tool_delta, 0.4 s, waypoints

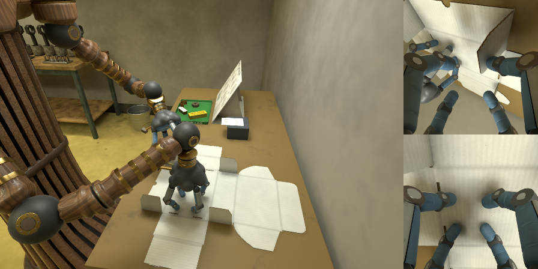R -53 641 536, -2 100 -2, 84 3 55, 63, tips 0 -45 177, 39 -1 176, 1 37 175, -39 0 176. L -106 556 721, 38 70 -60, -38 71 59, 75, tips 0 48 179, 47 0 179, 0 -47 179, -47 0 179. Base. Camera 659, 0 55 84, 100 1 0

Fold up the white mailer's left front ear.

R501503518497500500506t500502501i505501502m499506503r495500502 L524507549483500499498t500499500i500500500m500500500r500500500 B500500500
